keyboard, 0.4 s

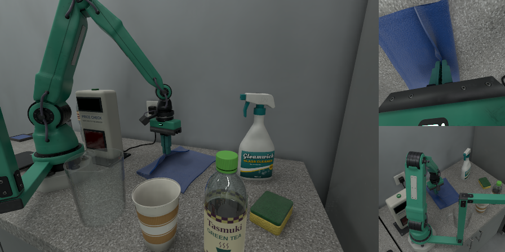R -91 261 626, 0 100 0, -85 0 53, 4. Camera 1184, -1 26 97, 100 2 0

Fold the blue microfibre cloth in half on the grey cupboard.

> d61 s38
